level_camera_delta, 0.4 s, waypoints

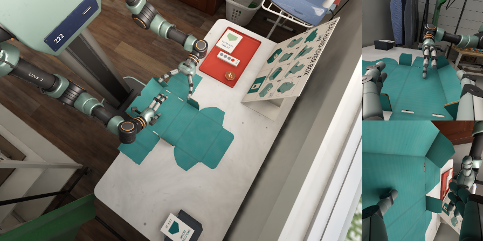R -132 788 300, 46 57 68, 31 -82 48, 103, tips 0 -60 146, 12 61 147, -12 61 147. L -63 733 369, -54 10 -83, -84 -8 53, 126, tips 0 78 143, 12 -80 142, -12 -80 142. Base. Camera 853, -4 96 28, 100 4 0

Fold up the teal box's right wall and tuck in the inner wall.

R497507499500500501523t500478493i500501500m500501500 L567520454536495513500t500497502i500504503m500503502 B500500500
